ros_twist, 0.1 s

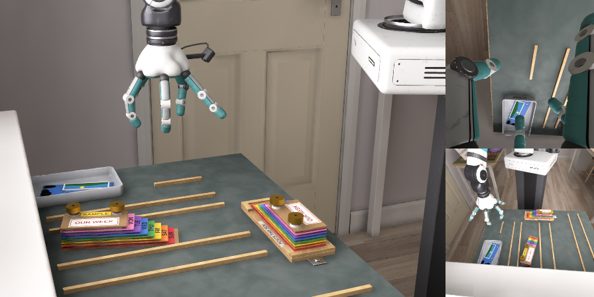R 550 25 893, 0 0 -100, 44 90 0, 100, tips 0 -58 147, 111 -36 131, 34 47 146, -34 47 146, -113 -37 129. Base. Camera 386 1228 1264, 4 -94 -34, -100 -4 0

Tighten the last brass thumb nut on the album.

finished: true
